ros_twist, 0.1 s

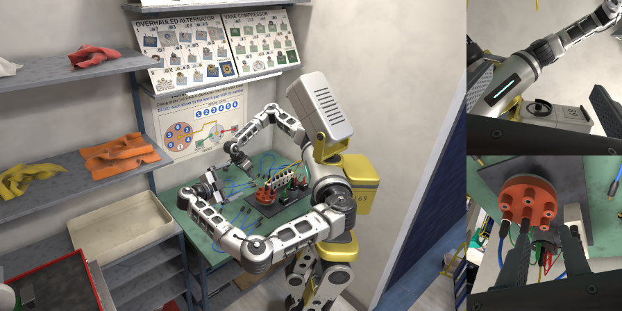R 310 -316 180, -49 -12 -86, 53 -83 -18, 32. L 388 37 413, -69 -72 -13, 41 -53 74, 110. Base. Camera 342 911 1043, 4 -86 -52, -100 -5 -1

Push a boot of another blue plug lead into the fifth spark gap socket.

right_twist: {linear: {x: 0.069, y: -0.203, z: -0.046}, angular: {x: 0.76, y: -0.48, z: -0.01}}
right_gripper: {position: 0.032}
left_twist: {linear: {x: 0.000, y: 0.000, z: 0.000}, angular: {x: 0.00, y: 0.00, z: 0.00}}
left_gripper: {position: 0.110}
cmd_vel: {linear: {x: 0.000, y: 0.000}, angular: {z: 0.00}}
